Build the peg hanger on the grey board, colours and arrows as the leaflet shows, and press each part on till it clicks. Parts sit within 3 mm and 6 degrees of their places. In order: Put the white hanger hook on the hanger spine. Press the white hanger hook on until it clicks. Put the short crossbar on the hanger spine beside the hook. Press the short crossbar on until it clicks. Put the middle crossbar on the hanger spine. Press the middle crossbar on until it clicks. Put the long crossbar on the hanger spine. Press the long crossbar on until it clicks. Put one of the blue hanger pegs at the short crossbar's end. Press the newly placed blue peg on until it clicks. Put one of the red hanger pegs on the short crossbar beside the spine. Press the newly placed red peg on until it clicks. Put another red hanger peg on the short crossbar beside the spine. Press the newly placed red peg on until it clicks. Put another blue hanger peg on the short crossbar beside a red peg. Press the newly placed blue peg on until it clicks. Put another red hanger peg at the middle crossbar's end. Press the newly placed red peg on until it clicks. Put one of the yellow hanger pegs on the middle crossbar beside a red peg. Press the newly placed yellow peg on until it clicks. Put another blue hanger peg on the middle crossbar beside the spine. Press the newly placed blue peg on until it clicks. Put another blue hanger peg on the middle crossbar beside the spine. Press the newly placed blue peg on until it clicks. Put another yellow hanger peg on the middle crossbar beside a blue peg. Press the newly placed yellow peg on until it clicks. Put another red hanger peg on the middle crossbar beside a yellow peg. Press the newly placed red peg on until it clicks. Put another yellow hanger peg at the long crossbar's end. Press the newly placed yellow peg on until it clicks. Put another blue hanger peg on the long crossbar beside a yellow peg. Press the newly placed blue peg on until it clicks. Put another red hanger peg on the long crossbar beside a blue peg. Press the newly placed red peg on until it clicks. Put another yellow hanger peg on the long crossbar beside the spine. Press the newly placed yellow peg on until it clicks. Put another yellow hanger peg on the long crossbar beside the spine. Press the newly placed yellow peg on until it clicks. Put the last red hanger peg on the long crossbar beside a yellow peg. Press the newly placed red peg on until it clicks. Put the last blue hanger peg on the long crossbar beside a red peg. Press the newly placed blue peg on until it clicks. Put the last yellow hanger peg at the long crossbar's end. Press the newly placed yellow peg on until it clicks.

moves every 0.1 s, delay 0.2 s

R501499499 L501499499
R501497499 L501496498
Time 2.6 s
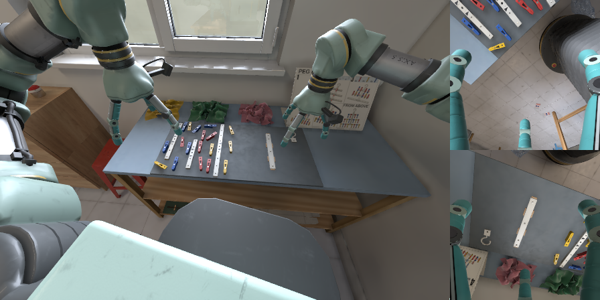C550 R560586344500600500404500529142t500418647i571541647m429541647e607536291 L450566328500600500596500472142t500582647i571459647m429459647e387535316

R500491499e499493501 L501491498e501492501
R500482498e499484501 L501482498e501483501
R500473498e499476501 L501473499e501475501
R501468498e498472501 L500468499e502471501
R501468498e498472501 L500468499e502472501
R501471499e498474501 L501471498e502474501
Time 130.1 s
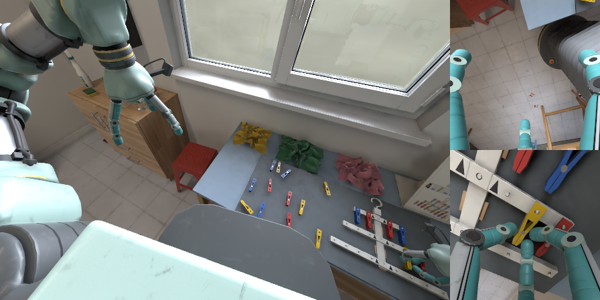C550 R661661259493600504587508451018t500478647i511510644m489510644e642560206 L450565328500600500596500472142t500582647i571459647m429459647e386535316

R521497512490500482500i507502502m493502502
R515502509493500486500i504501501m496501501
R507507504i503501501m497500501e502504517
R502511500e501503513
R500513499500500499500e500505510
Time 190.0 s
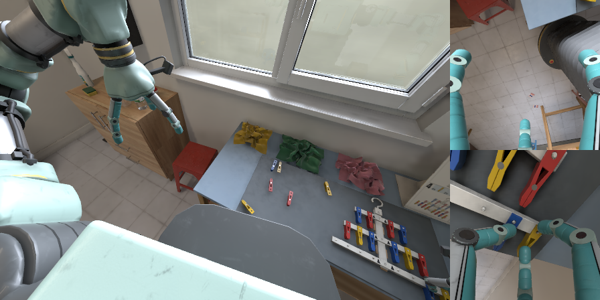C550 R669659241514599493588484454035t500478643i524514646m476514647e642555197 L450565329500600500596500472142t500582647i571459647m429459647e389534317

R502492497t500499501i492495497m509495496
R493484505499500499500t500503500i489494496m512493496
R477480516500500500500t500506499m509495497
R459482530501499501500t500505499i494497498
R447489539501500502500t500495503i508505504m491506504
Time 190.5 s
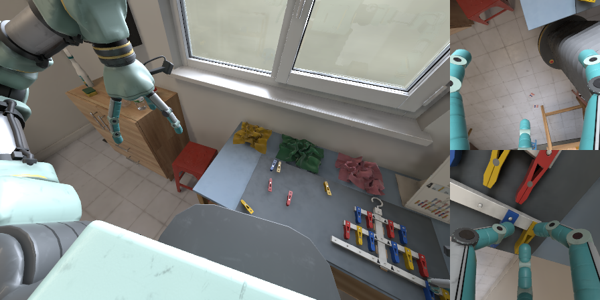C550 R667657241514599492587483454025t500477645i517510644m483509644e640553195 L450564329500600500596500472142t500582647i571459647m429459647e387534316

R441496545502499503500t500493503
R440499546502500504500
R440500545502499504500i504502501m496502501
R440499546502500504500
R440499545502499503500
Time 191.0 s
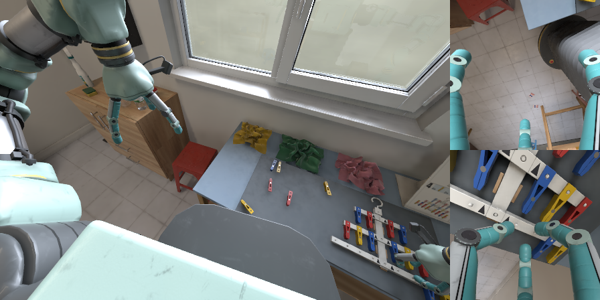C550 R646653257511599494588487455033t500475647i521512647m479512646e642557201 L450565328500600500596500472142t500582647i571459647m429459647e387534316

R440498545502500503500e500523550
R440498545502499503500
R441498546501500504500
R440499545501499504500
R441499545502499504500
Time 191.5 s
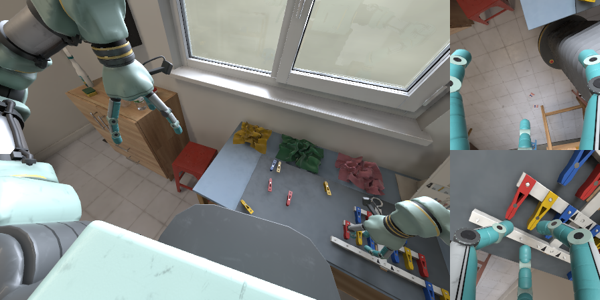C550 R620653278506600497589493455035t500474647i522513647m478513647e643567221 L450564328500600500596500472142t500582647i571459647m429459647e387534316

R440499545502499503500
R441499545502500503500
R440501545502500503500
R442504544502500504500
R450509538
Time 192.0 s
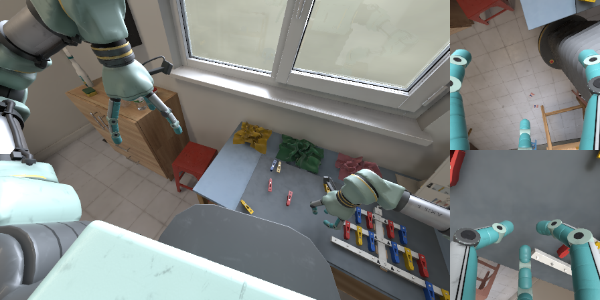C550 R593653299501600499590499456035t500474647i522513647m478513647e636578247 L450565328500600500596500472142t500582647i571459647m429459647e387534316

R461512529502499503500
R477510516
R490505506501500501500
hold
hold
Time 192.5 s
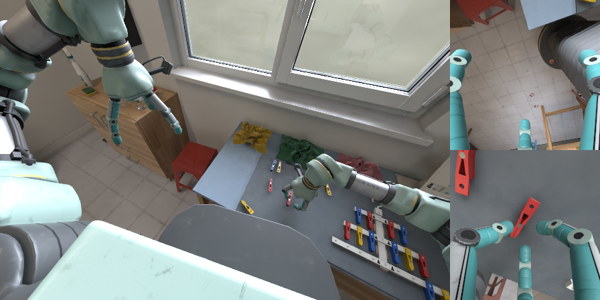C550 R573657315497600501590503457035t500474647i522513647m478513647e624585266 L450565328500600500596500472142t500582647i571459647m429459647e387534316

hold
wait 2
R501499499
R502499499
hold
hold
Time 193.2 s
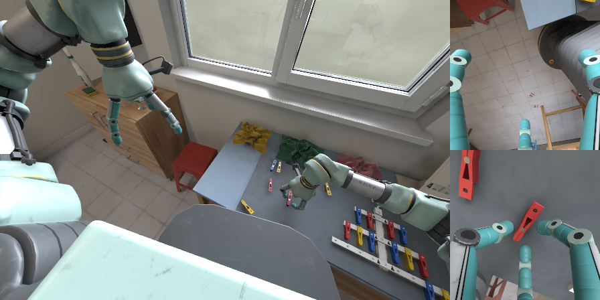C550 R572658315497600501590504456035t500474647i522513647m478513647e624586266 L450565328500600500596500472142t500582647i571459647m429459647e387534316

hold
R500506499t500505500i496498500m503498500
R500512498t500506500i495497500m504497500
R500514498t500506500
R500510498t500506500i495497500m504498500
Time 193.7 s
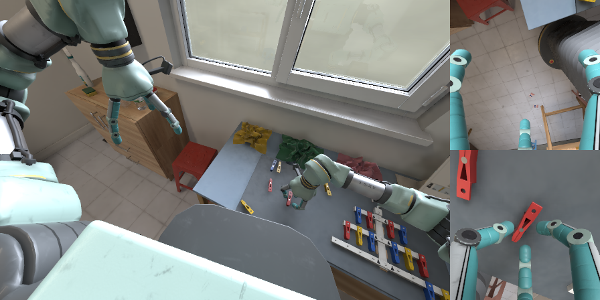C550 R573659315497600501590504456032t500476647i521512647m479512647e624586266 L450565328500600500596500472142t500582647i571459647m429459647e387534316

R500505499t500505500i496497500m504498500
Rm504498500
Rt500503498i496497498m503498498
Rt500506496i493495495m507495496
R500498499t500509495i490493493m509494494
R500494499i493494495m507494496
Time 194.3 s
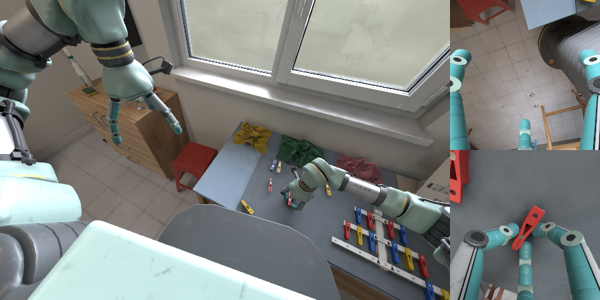C550 R573663315497600501590504456020t500482647i515509647m484510647e623588266 L450565328500600500596500472142t500582647i571459647m429459647e387534316

R500488499i494494497m506495497
R502483498
R511479490
R523478479
R538484465500501501500
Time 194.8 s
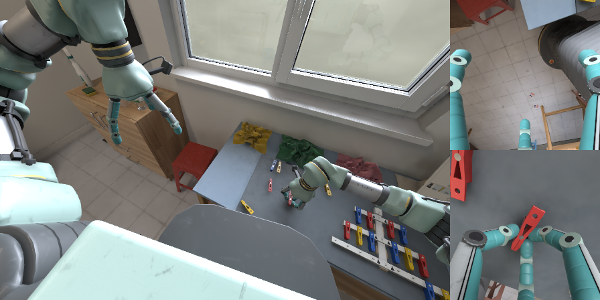C550 R573660315497600501590504456011t500483646i508508643m491508643e624587266 L450565328500600500596500472142t500582647i571459647m429459647e387534316

R548492456
R554498449500502501500
R555499448501501501500
R555499448
R555499448500501501500
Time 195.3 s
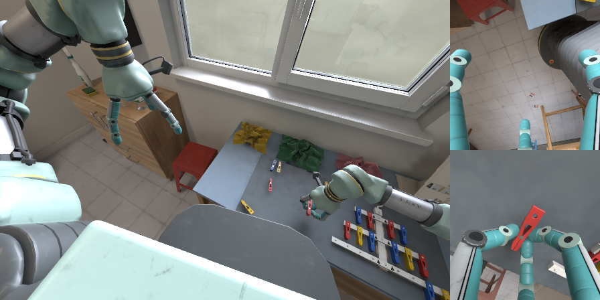C550 R589654300496600502589505455011t500483646i508508644m492508643e635579247 L450565328500600500596500472142t500582647i571459647m429459647e387534316

R555499449
R555499449500502501500
R554499449
R555499448
R555498448501501501500
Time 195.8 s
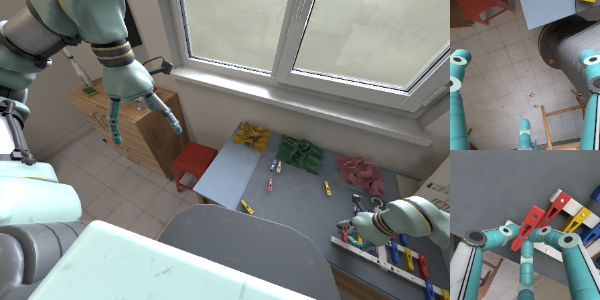C550 R613654278494600502589506454011t500483646i508508644m492508643e642568217 L450565328500600500596500472142t500582647i571459647m429459647e387534316

R555499448
R554502449
R553505450500501500500
R546510457
R536512465500501500500
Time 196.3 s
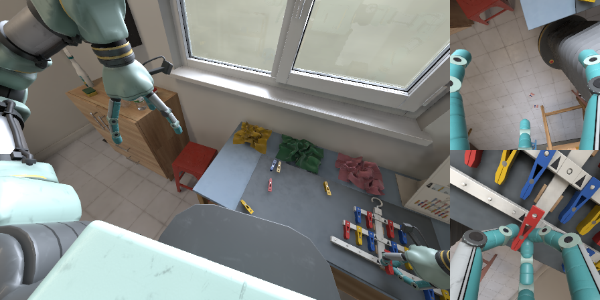C550 R638655255493600504588508452011t500483646i508508644m492508643e641553197 L450565328500600500596500472142t500582647i571459647m429459647e387534316

R520510480
R509504490
hold
hold
hold
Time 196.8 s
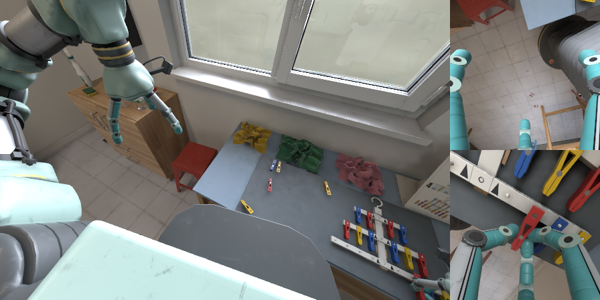C550 R652659242492600504587509452011t500483646i508508644m492508643e639550193 L450565329500600500596500472142t500582647i571459647m429459647e387534317

hold
hold
R498498500
hold
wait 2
R499503500501501500500
